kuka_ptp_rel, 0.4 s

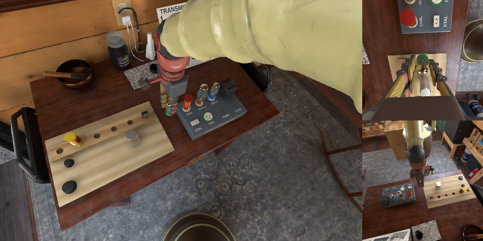R joints -10 30 26 75 0 48 82, 687 115 190, 0 0 -100, -96 -30 0, 29. Torso joints 255. Camera 381 183 707, 42 -17 -89, -19 -98 10

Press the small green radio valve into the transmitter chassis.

PTP_REL {A1 8.28, A2 -1.15, A3 0.50, A4 1.17, A5 -0.01, A6 -0.51, A7 -8.27}
GRIP(0.5)
